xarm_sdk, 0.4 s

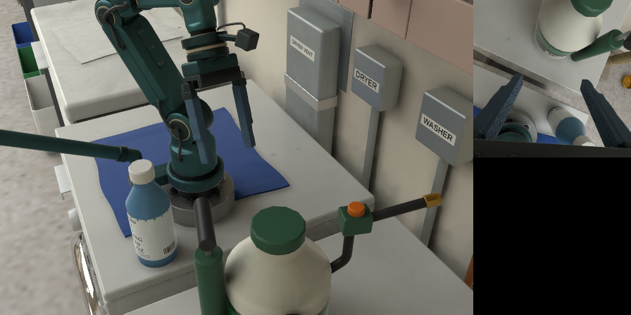R 177 4 253, 45 -2 -89, 34 -92 19, 80. Camera 770 -227 702, -74 31 -59, 41 91 -4
arm.set_servo_cartesian([176.7, 4.0, 252.7, 168.0, -24.1, 25.0])
arm.set_gripper_position(850)

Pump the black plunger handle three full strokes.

arm.set_servo_cartesian([190.1, -7.2, 261.1, 167.1, -26.9, 20.0])
